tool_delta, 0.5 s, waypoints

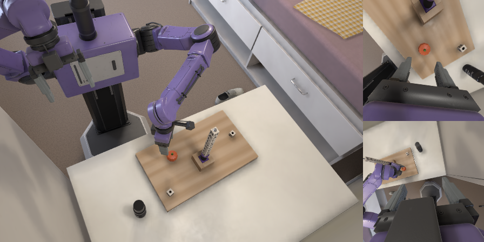R -236 569 407, 25 92 -30, -90 10 -42, 94. L 20 909 416, 11 99 -7, -22 -4 -97, 60. Base. Camera 1042, 7 87 49, 100 -8 0

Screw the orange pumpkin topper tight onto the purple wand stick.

R500499500 L520503554506487469500 B500500500
